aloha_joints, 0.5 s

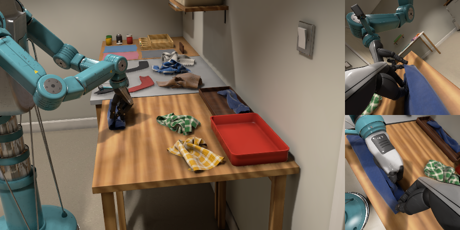R joints 44 25 -45 90 46 -94 31, 447 -148 50, -53 0 -85, 82 22 -52, 0, tips 15 38 125, 16 52 126, 7 45 63. L joints 45 6 -52 57 93 -51 -77, 478 -79 17, 2 -41 -91, -4 91 -41, 0, tips 14 -42 124, 17 -51 125, 6 -45 63. Torso joints 341. Base. Camera 414 -1583 603, 17 92 -37, 98 -19 -3
[0.783, 0.099, -0.905, 0.991, 1.620, -0.896, -1.345, 0.00, 0.014, -0.042, 0.124, 0.017, -0.051, 0.125, 0.006, -0.045, 0.063, 0.764, 0.441, -0.785, 1.577, 0.809, -1.639, 0.541, 0.00, 0.015, 0.038, 0.125, 0.016, 0.052, 0.126, 0.007, 0.045, 0.063, 0.341, 0.000, 0.000, 0.000]

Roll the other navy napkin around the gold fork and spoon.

[0.783, 0.097, -0.904, 0.985, 1.621, -0.897, -1.350, 0.00, 0.016, -0.052, 0.120, 0.020, -0.039, 0.120, 0.006, -0.045, 0.063, 0.836, 0.378, -0.794, 1.429, 0.817, -1.673, 0.525, 0.00, 0.016, 0.054, 0.120, 0.019, 0.039, 0.121, 0.007, 0.045, 0.062, 0.341, 0.000, 0.000, 0.000]
